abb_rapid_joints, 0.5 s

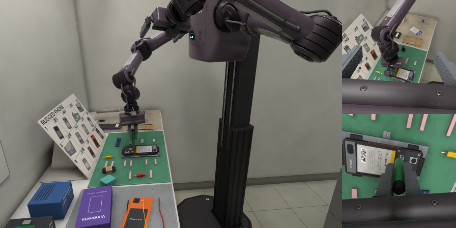R joints 60 13 -95 72 -69 -25 -127, 437 -25 102, 1 -1 -100, 100 5 1, 14. L joints -24 71 50 136 -63 43 -119, 352 174 557, 15 -88 -45, -99 -11 -13, 110. Torso joints 934. Base. Camera 566 939 562, -30 -89 -34, -95 32 0
T_ROB_R: MoveAbsJ [59.8,13.4,-94.6,72.1,-68.9,-24.8,-127.4], vmax, fine, tool0;
T_ROB_R: g_MoveTo 14.0;
T_ROB_L: MoveAbsJ [-23.5,71.0,49.5,135.9,-62.8,43.4,-119.2], vmax, fine, tool0;
T_ROB_L: g_MoveTo 110.0;
Set_torso [934.3];
Set_base [0.0,0.0,0.0];

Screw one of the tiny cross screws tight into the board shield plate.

T_ROB_R: MoveAbsJ [53.0,14.0,-84.0,70.7,-72.6,-32.5,-82.8], vmax, fine, tool0;
T_ROB_R: g_MoveTo 0.1;
T_ROB_L: MoveAbsJ [-23.5,71.1,49.5,135.8,-62.7,43.4,-119.2], vmax, fine, tool0;
Set_base [0.0,-0.1,0.0];
